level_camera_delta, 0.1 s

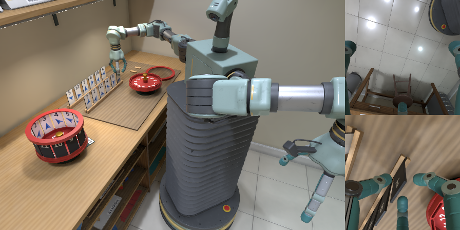R -327 653 1305, 0 100 0, 94 0 -34, 39, tips 0 -27 147, 24 13 146, -24 14 147. L 328 419 295, 0 100 0, -43 0 90, 142, tips 0 82 147, 71 -41 147, -71 -41 147. Base. Camera 759, 2 61 79, 100 -3 0

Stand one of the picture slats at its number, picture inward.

R499500500500500500498t500503499i499500500m502499500 L500500500500500500500 B500500500
